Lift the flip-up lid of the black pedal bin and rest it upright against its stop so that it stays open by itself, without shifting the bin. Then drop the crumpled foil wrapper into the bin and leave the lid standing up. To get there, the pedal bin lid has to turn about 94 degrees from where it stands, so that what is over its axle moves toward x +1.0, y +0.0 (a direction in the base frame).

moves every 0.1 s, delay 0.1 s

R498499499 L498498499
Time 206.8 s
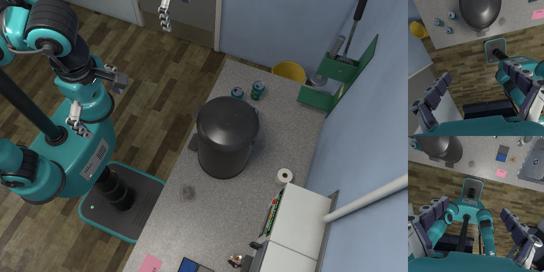C564 R442650335500600500462500408116e355639329 L479664427500600500462500408116e383639411

R498501499 L498500499
R498506499e501508500 L498506499e501508500
R498514500e501516500 L498514500e501516500
R497523500e500524500 L498523500e500524500
R498529500e497526500 L498529500e498526500
R498530499e496526500 L498530499e498526500
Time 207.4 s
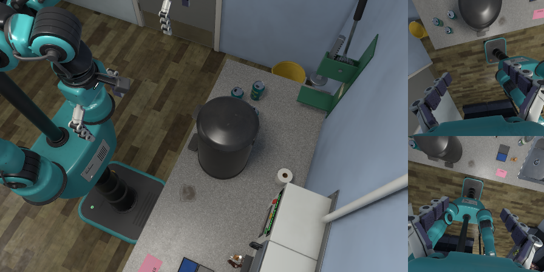C564 R442657335500600500462500408116e354645329 L479671427500600500462500408116e383645411

R498528499e498526500 L498528499e498526500
R498525499e500526500 L498524499e500526500
R498524500e502526500 L498523500e501526500
R498524500e501526500 L498524500e501526500
R498524500e501526500 L498524500e500526500
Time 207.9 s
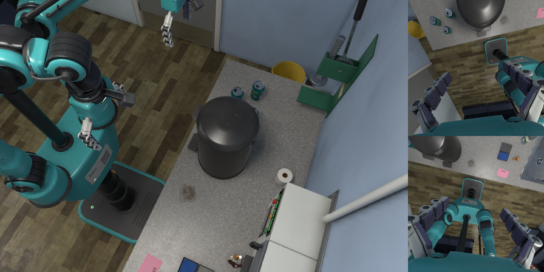C564 R442668335500600500462500408116e353656329 L479682427500600500462500408116e382656411

R498524499e501526500 L498525499e500526500
R498523499e502526500 L498523499e501526500
R498521499e504526500 L498520499e503526500
R498515500e506524500 L498514500e504523501
L498507500
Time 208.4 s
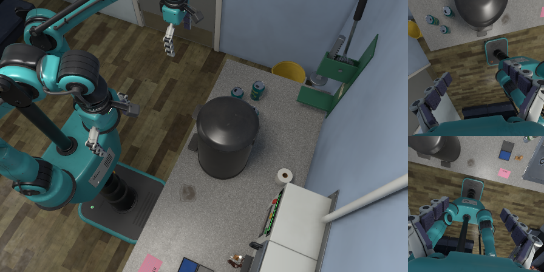C564 R442679335500600500462500408116e354668329 L479693427500600500462500408116e383667411

R498502500
hold
hold
hold
R498499499
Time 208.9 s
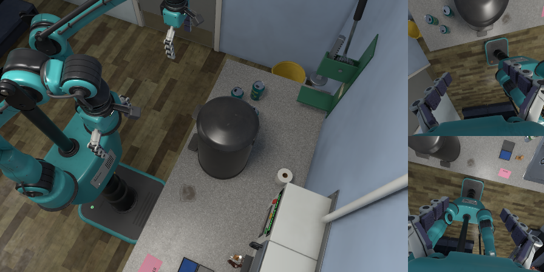C564 R442680335500600500462500408116e355669329 L479694427500600500462500408116e383669411

L499500499500500499497
L498505498499500498500
L497512496498500495487
L495525493496500490500
L494536490494500486487
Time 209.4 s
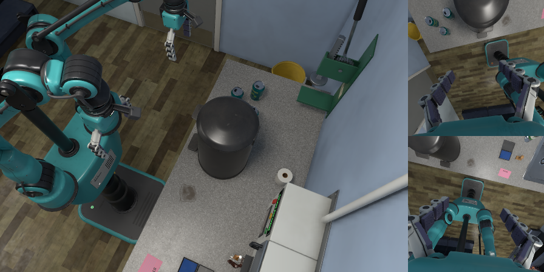C564 R442680335500600500462500408116e355669329 L479698426505600498462500408103e378669410

L493546487493500482500
L493551485492500480486
L494554485491500479500
L494555485491500479486
L494555485491500479500
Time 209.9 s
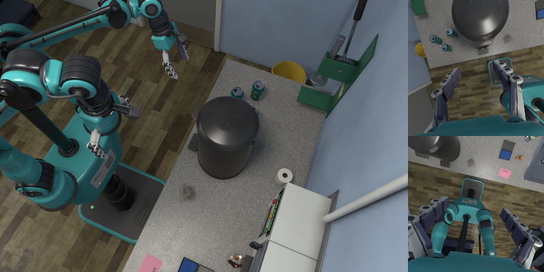C564 R442680335500600500462500408116e355669329 L477723420535592485462500408067e354674404

L494555485491500479487
L493554485491500479500
L493554485491500479487
L493554486491500479500
L494553486491500480489
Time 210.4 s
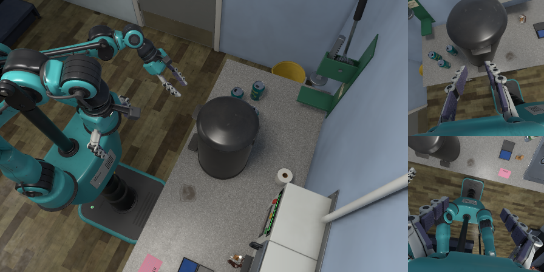C564 R442680335500600500462500408116e355669329 L475747413562574474462500408040e337684395

L494550487492500481500
L494543489493500484497
L495532492495500488500
L496519495497500492500
L497509497
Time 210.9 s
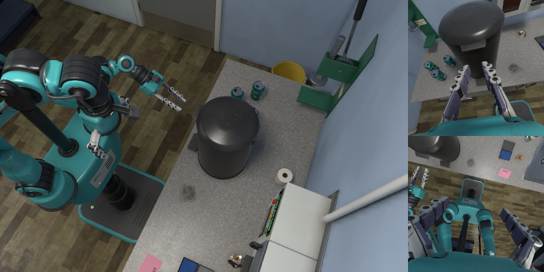C564 R442680335500600500462500408116e355669329 L473762410575558469462500408030e337685391

hold
hold
hold
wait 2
L498497501
hold
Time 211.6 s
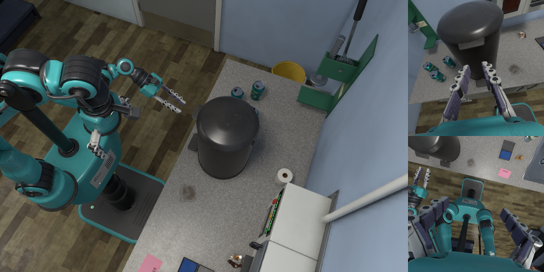C564 R442680335500600500462500408116e355669329 L473763409576558469462500408030e337685391

hold
hold
L504501497
L511503495
L522507491
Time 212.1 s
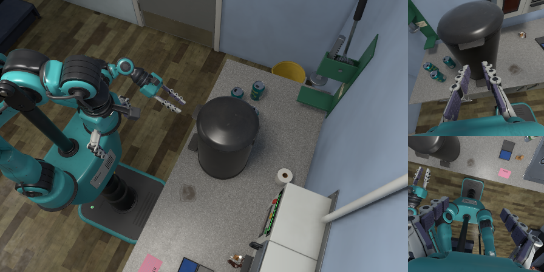C564 R442680334500600500462500408116e355669329 L475763408576558469462500408030e338684393

L529509488
L529509488
L524506490
L516501493
L510494495
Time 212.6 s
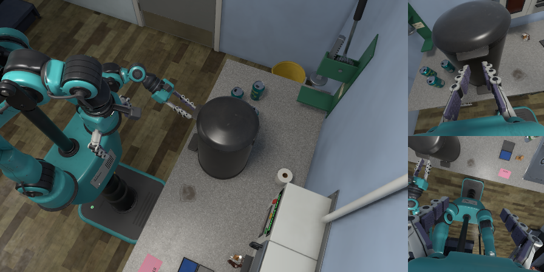C564 R442680335500600500462500408116e355669329 L486767404576558469462500408030e355674404

L504486496
L502476498
L502462498
L505448497500500501500
L510438495
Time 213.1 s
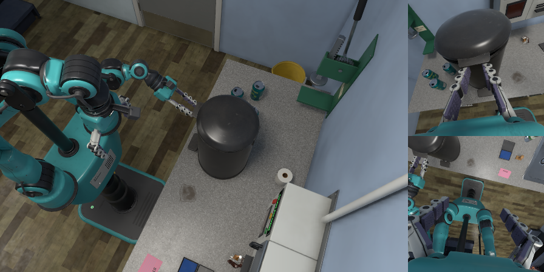C564 R442680335500600500462500408116e355669329 L488753403575559469462500408030e346678403

L515433492
L521433490500500500500
L526433488500500500500
L531437486500500501500
L536440484
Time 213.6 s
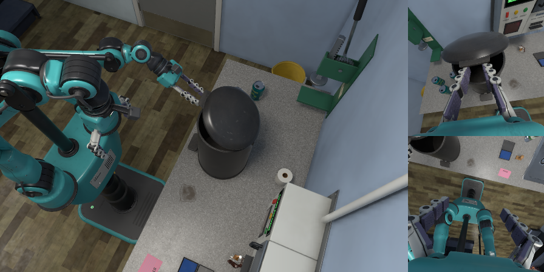C564 R442680335500600500462500408116e355669329 L499726399573561470462500408030e345678407

L541444482500500500500
L545448480500500500500
L549454478
L552459476500500501500
L554466475
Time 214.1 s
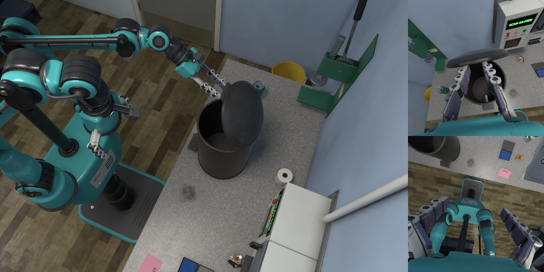C564 R442680335500600500462500408116e355669329 L517708391572562470462500407030e364671411

L554472475501500501500
L550479477
L544485480
L536489484
L529493487
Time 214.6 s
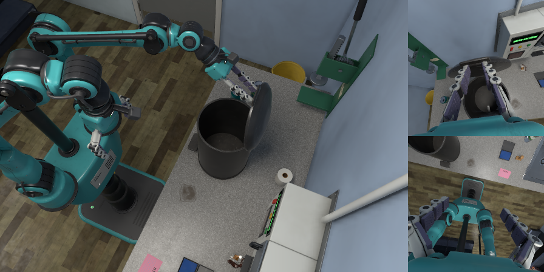C564 R442680335500600500462500408116e355669329 L540699382571564471462500408030e387669411

L522495489500500500500
L518496490
L516497492
L514498493
L512499494
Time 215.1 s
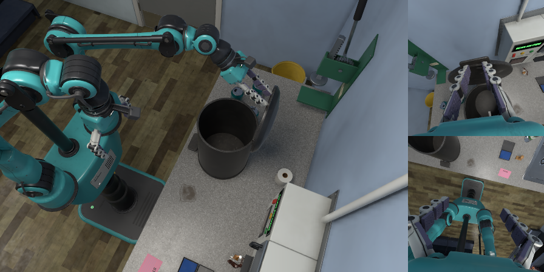C564 R442680335500600500462500408116e355669329 L548699379571564471462500408030e397670410

L510499495
L506498496500500500500
hold
hold
hold
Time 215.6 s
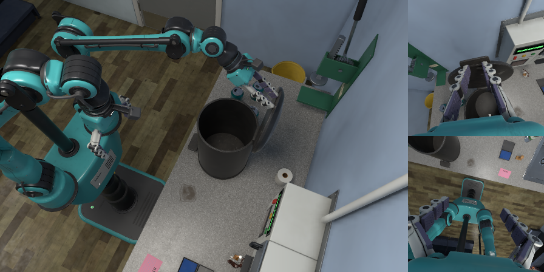C564 R442680335500600500462500408116e355669329 L551699377571564471462500408030e400671409

hold
hold
L498498500
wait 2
L492497502
L484498504500500500505
L470504504
L460512500500500501509
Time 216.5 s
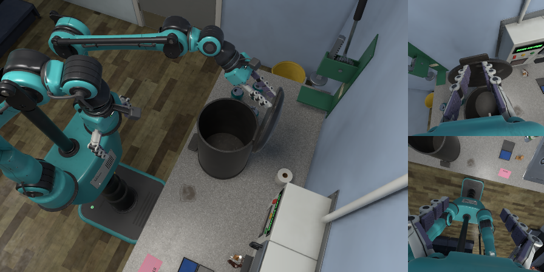C564 R442680335500600500462500408116e355669329 L547699378571564471462500408031e396670410

L458525488
L462537475501500502504
L469546464501500502500
L474550460501500503504
L477550459501500503500
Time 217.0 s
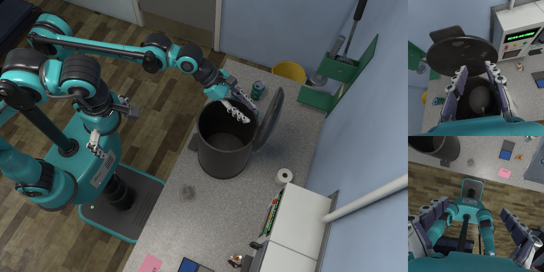C564 R442680335500600500462500408116e355669329 L533715368570566472462500407048e384669411

L479550459501500503504
L482550458501500503500
L485550457500500503504
L489550456500500504500
L492551455500501504503
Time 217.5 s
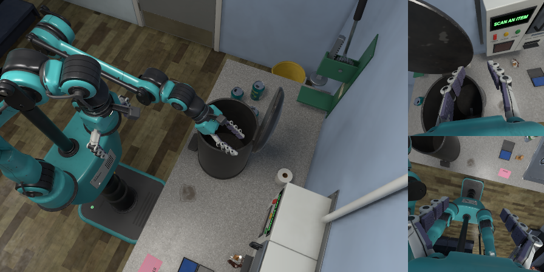C564 R442680335500600500462500408116e355669329 L526739348567569472463499407059e388669409

L494551455501501503500
L496550455501500503504
L496549455501500503500
L496549455501500503504
L496550455501500503500
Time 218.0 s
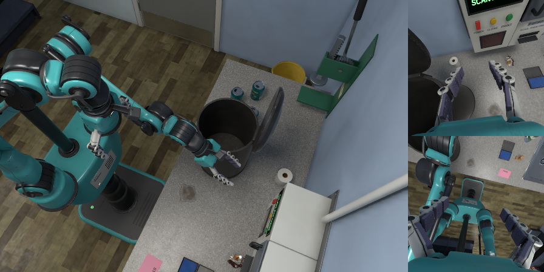C564 R442680334500600500462500408116e355669329 L525762329565572473463499407068e403672399

L496550455500500503504
L496550455500500503500
L496550455500500503504
L497550455501501503500
L497550455501501503504
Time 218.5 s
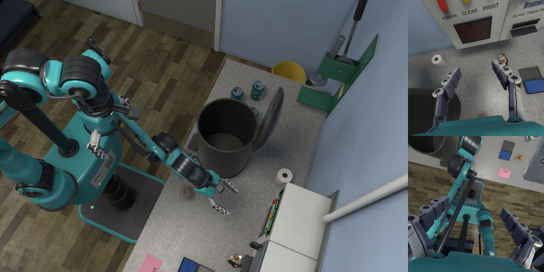C564 R442680334500600500462500408116e355669329 L524782311562574474463498407076e417681383

L497550455501500503500
L496550455501500503503
L496550455500500503500
L497549456500500503504
L496550456500500503500
